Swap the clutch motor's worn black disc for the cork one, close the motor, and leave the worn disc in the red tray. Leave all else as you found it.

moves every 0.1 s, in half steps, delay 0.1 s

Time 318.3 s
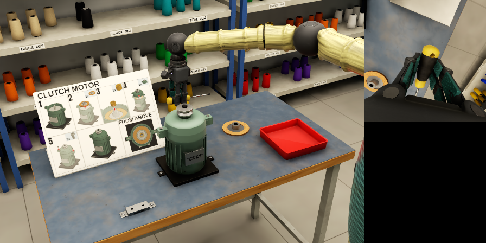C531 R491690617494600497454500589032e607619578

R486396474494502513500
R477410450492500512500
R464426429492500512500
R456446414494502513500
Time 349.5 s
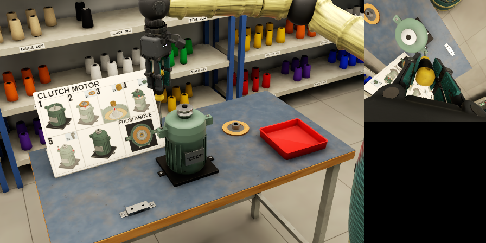C531 R479634529500600500447500415031e592592566

R500496500
R500486500501506498500
R499484497501540498500
R498492495500580500500e497492497
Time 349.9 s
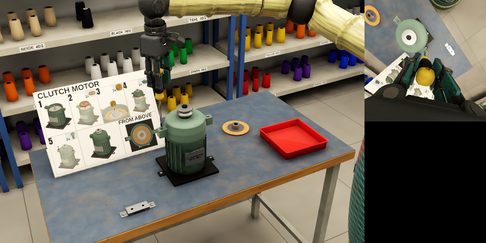C531 R479632529500600500430500428031e591590566

R495498496500598500500
R496500498500602500500
R496498498500602500500
R497498497502602501500
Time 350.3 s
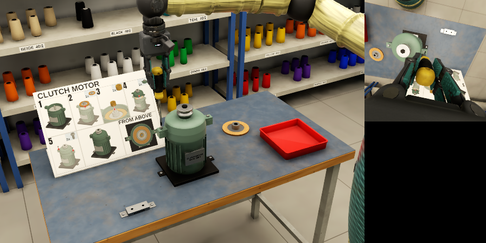C531 R478632529500600500401500487031e591587565

R496498498502602501500
R495500502500604500500
R497500503500606500500e500488496
R497498503500606500500
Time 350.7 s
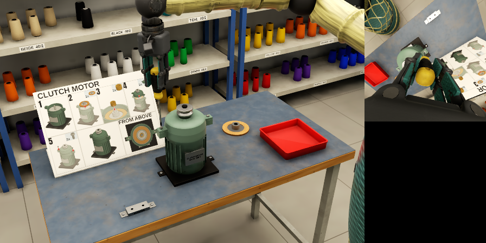C531 R477632529500600500421500561031e591583563

R498500504500606500500
R498500504500606500500
R500498504502606501500
R500498504502606501500
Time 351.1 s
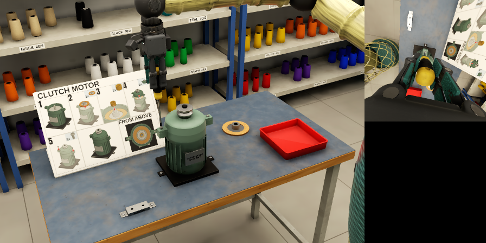C531 R477633530500600500488500599031e592578562

R503498503500606500500
R503498503500608500500e505480494
R503500503500608500500
R504500502500606500500
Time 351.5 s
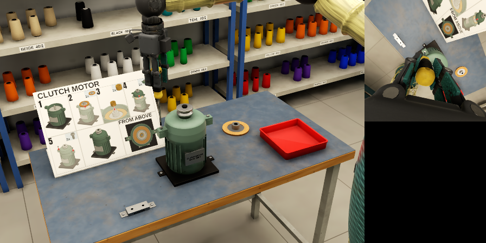C531 R477633531500600500563500577031e593573560

R504498502502606501500
R506498501502606501500
R507498499500606500500
R505498498500606500500
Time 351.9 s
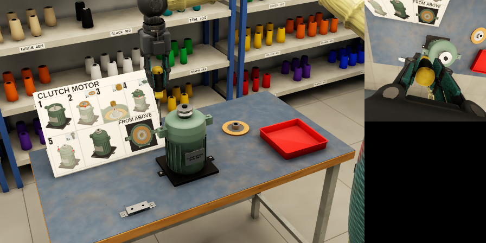C531 R478633531500600500600500499031e595566557

R503498497500606500500e502470486
R504498495500606500500
R503502497500584500500
R503504499500540500500
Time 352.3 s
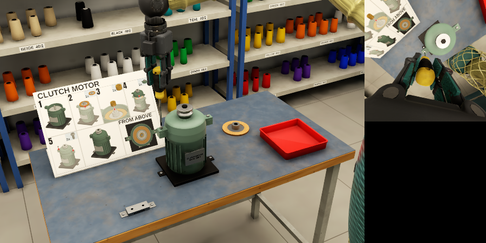C531 R479633530500600500578500437031e595559554

R500508500500510500500
R499514502
R499512502500476500500
R499506502500434500500
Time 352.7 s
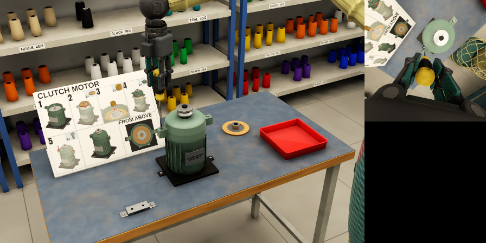C531 R479634531500600500581500441031e595560555

R497506503501404498500
R495506502501392498500
R494506499500390500500e494544519
R495506498498392499500
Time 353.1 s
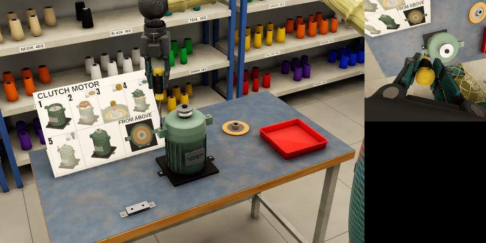C531 R478634531500600500599500513031e594567558

R496506500498392499500
R496506498500392500500
R495506496500392500500
R495506496500390500500
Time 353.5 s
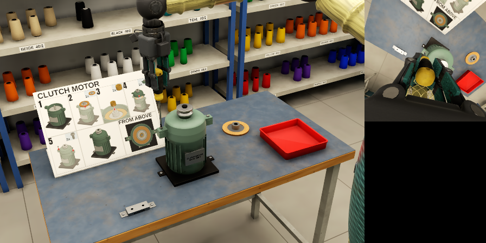C531 R477634530500600500552499585031e593573560

R497506497498390499500
R498506495498392499500
R499506493497392501500e497532512
R501506494498392499500
